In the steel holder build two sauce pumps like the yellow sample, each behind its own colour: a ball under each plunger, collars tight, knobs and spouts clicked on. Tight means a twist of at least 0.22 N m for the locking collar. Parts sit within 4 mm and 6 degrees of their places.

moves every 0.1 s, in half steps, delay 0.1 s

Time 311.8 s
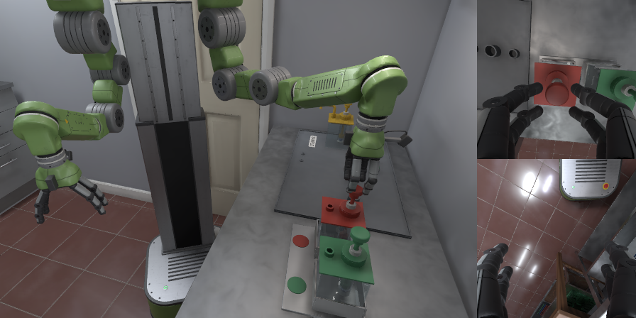C531 R390624392500600500598500522126t518426647i518574647m482574647r482426647e390589465 L573603393501600500480500402037t518527647i518474647m482473647r482526647e522559449

L500484504t500496500i500503500m500503500r500497500
L503472512t500495500i500505500m500505500r500495500
L515470539t500495500i500505500m500505500r500495500
L531478569499502498500t500496500i500505500m500505500r500495500
L547490600t500495498i500506498m500506498r500494498
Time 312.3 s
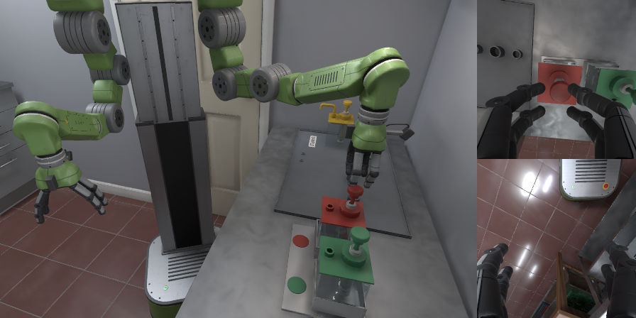C531 R390624392500600500598500522126t518426647i518574647m482574647r482426647e390589465 L573600394501600499480500402030t518522647i518477647m482476646r482523647e523557451

L556500615499502498500t500484494i500522491m500522491r500478491
L559508623501502497500t500498499i500504499m500503499r500496499
L561510622500504496500t500492498i500512496m500512496r500488496
L560514620t500508504i500489505m500490505r500511505
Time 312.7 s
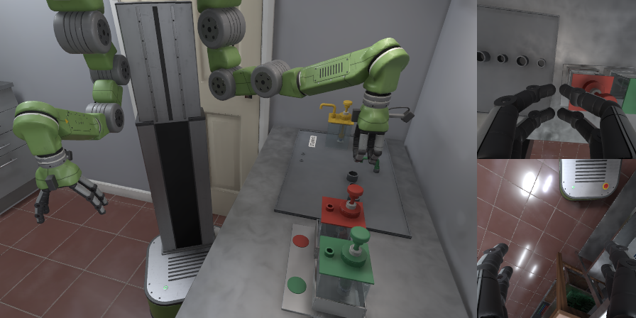C531 R390624393500600500598500522126t518426647i518574647m482574647r482426647e390589465 L584598414502600498479499402004t518511643i518491642m482491642r482509642e524557462

L558516621501502497500t500507503m500491504
L557522621501502497500
L558526619500502496500
L557532617500502496500
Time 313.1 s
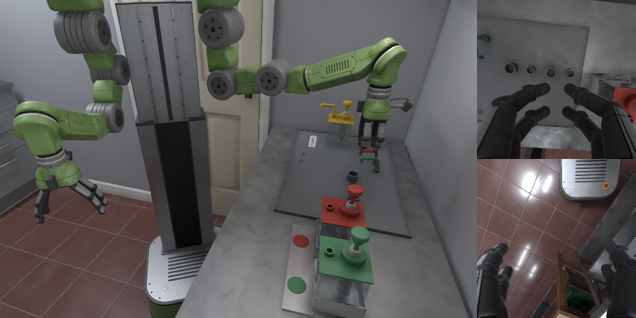C531 R390624392500600500598500522126t518426647i518574647m482574647r482426647e390589464 L599602442504600498476499403020t518518647i518482647m482483646r482518647e527559472

L557536617500502496500
L556542615500504496500
L556546615
L555550613500502496500
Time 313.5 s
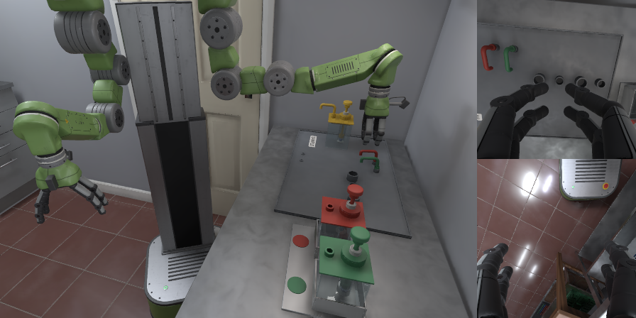C531 R390624393500600500598500522126t518426647i518574647m482574647r482426647e390589464 L612610466506600497474499403022t518519647i518481647m482481647r482519647e533562481

L554552612500502496500
L552554611500502496500
L551552609502502495500
L547548600502502495500
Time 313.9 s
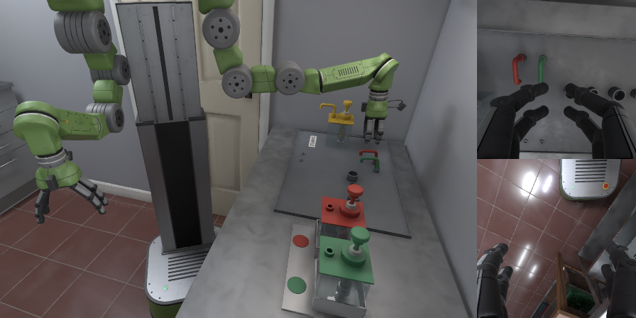C531 R390624393500600500598500522126t518426647i518574647m482574647r482426647e390589464 L624621489507600496473499404022t518519647i518481647m482481647r482519647e542564490

L542540584500502496500
L530528561500502496500
L519516538
L507506516
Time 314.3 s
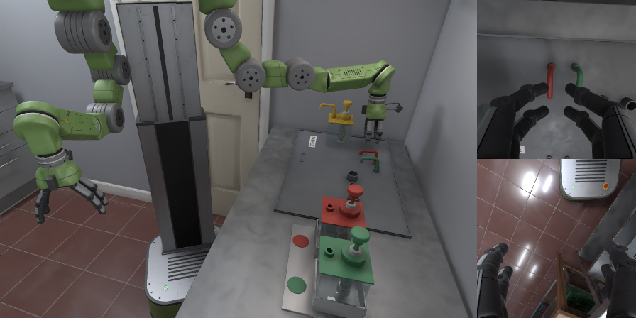C531 R390624393500600500598500522126t518426647i518574647m482574647r482426647e390589464 L632630505509600496472499404022t518519647i518481647m482481647r482519647e551563498

hold
L497498499
hold
hold
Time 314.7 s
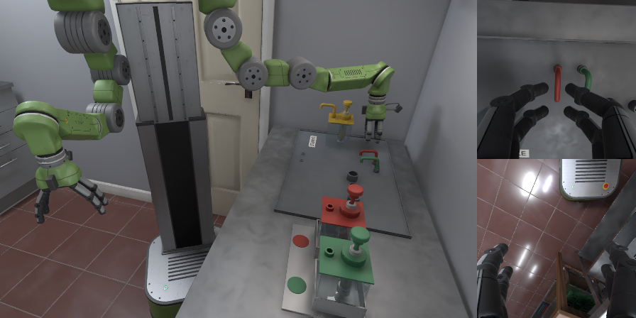C531 R390624393500600500598500522126t518426647i518574647m482574647r482426647e390589464 L634631508510599497471500404022t518519647i518481647m482481647r482519647e552563499

hold
hold
L497500499
hold
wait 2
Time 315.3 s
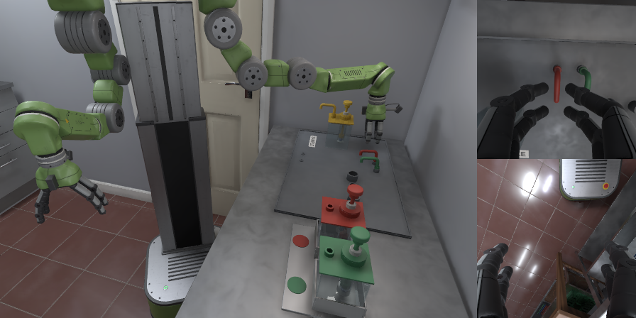C531 R390624393500600500598500522126t518426647i518574647m482574647r482426647e390589464 L634632508510599497471500404022t518519647i518481647m482481647r482519647e552563499

L496510502
L496524500499502498500
L496544500
L496556500
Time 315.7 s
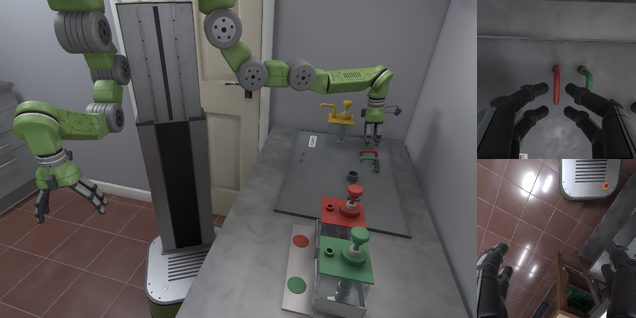C531 R390624393500600500598500522126t518426647i518574647m482574647r482426647e390589464 L634635508511599496470500404022t518519647i518481647m482481647r482519647e551564499

L498550501
L498536501
L498516501
hold
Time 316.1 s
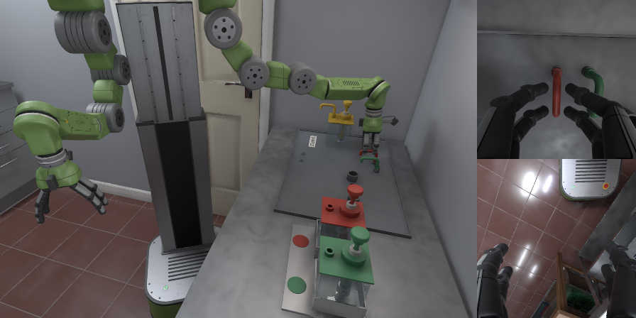C531 R390624393500600500598500522126t518426647i518574647m482574647r482426647e390589464 L634644508511599496470500404022t518519647i518481647m482481647r482519647e552567499

hold
hold
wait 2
Lt500494500i500506500m500505500r500494500
hold
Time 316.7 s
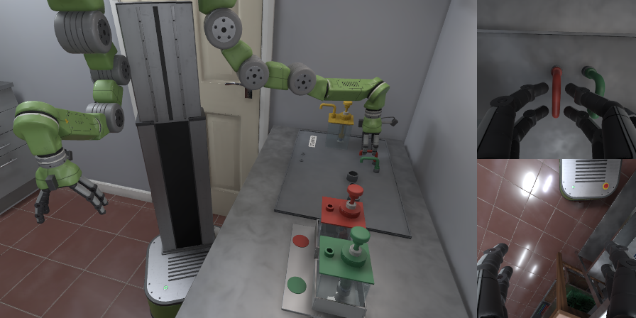C531 R390624393500600500598500522126t518426647i518574647m482574647r482426647e390589464 L634645508511599496470500405022t518519647i518481647m482481647r482519647e552568499

Lt500494500i500506500m500505500r500494500
Lt500494500i500506500m500505500r500494500
Lt500494500i500506500m500505500r500494500
Lt500498499i500503499m500502499r500498499
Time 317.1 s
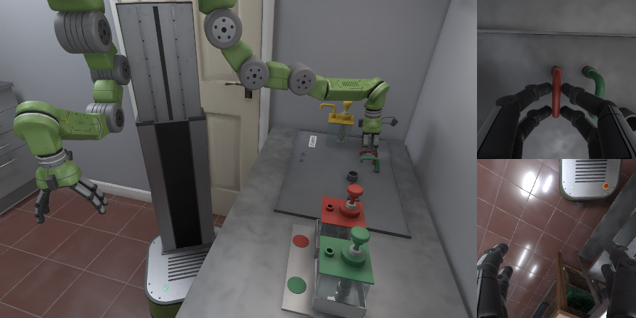C531 R390624393500600500598500522126t518426647i518574647m482574647r482426647e390589464 L634645508511599497470500405009t518512647i518487647m482487647r482513647e552568499

Lt500493496i500512494m500510495r500490495
Lt500488493i500519490m500518491r500483491
Lt500484492i500523488m500522489r500478489
Li500522489m500521490
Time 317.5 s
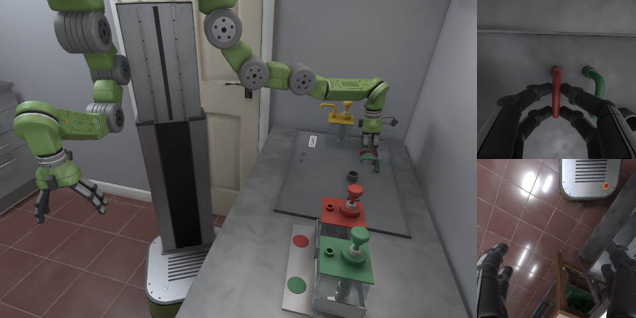C531 R390624393500600500598500522126t518426647i518574647m482574647r482426647e390589464 L634645508511599497470500405007t518511647i518488647m482488646r482511647e552568499

hold
hold
L498492501
L496484502
L495470502e496488502
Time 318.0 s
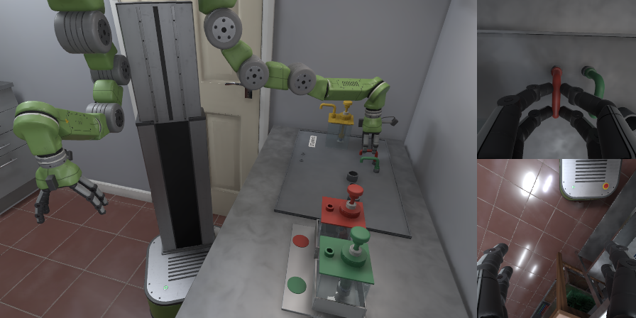C531 R390624393500600500598500522126t518426647i518574647m482574647r482426647e390589464 L634644508511599497470500404006t518511646i518489647m482489646r482510646e552568499

L493452503
L490430498
L484412488499500503500
L470408463
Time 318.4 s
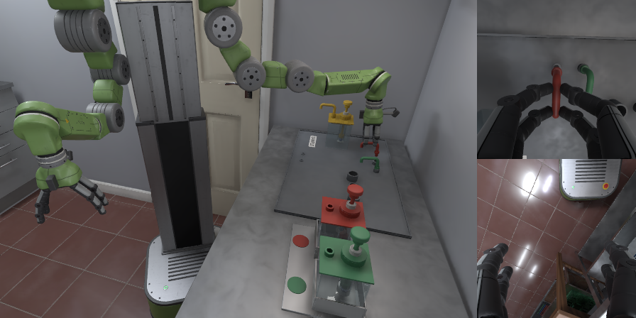C531 R390624393500600500598500522126t518426647i518574647m482574647r482426647e390589464 L633634508511599496470500405006t518511646i518489647m482489646r482510646e550565499

L453418434500498504500
L435436409
L428446398502498504500
L424456394
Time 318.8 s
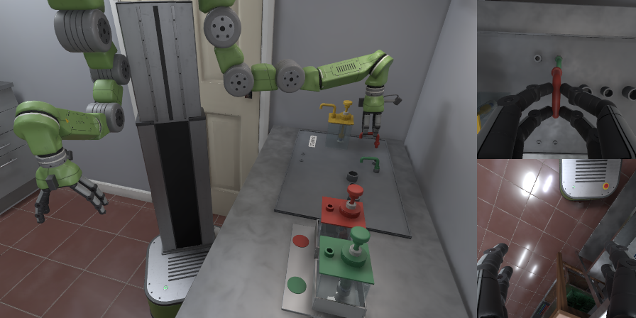C531 R390624393500600500598500522126t518426647i518574647m482574647r482426647e390589464 L622618494510599497471500404006t518511646i518489647m482489646r482510646e541564493

L426458393501498506500
L424460394
L424464394501500506500
L423470392e458508464
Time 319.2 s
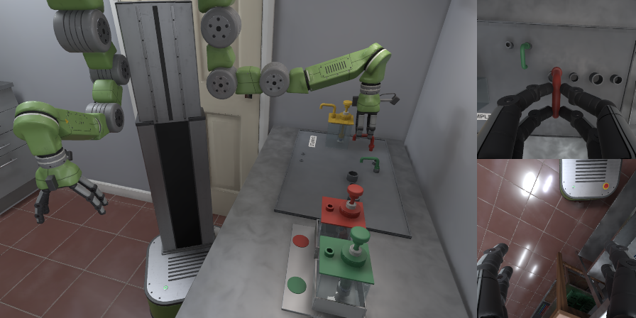C531 R390624392500600500598500522126t518426647i518574647m482574647r482426647e390589464 L609610475508600498472500404006t518511646i518489647m482489646r482510646e529564485

L422472390500498504500e465514465
L421476391498498505500e467512466
L421480391500498504500e470502467
L420486389500498504500e472500467
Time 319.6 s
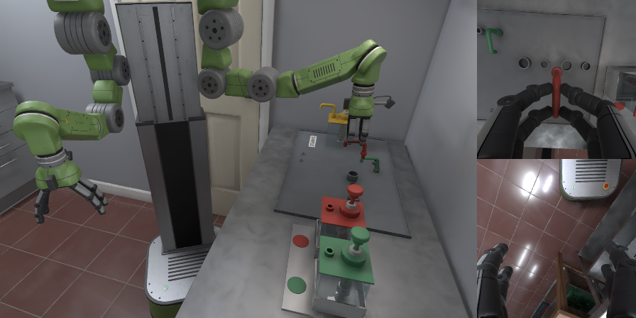C531 R390624392500600500598500522126t518426647i518574647m482574647r482426647e390589464 L591604450506600498473500404006t518511646i518489647m482489646r482510646e520566478

Re500498500 L422492388500498504500e477508464
Re500496500 L422496390500500504500e482510464
L422500390500500504500
L423500392500498504500
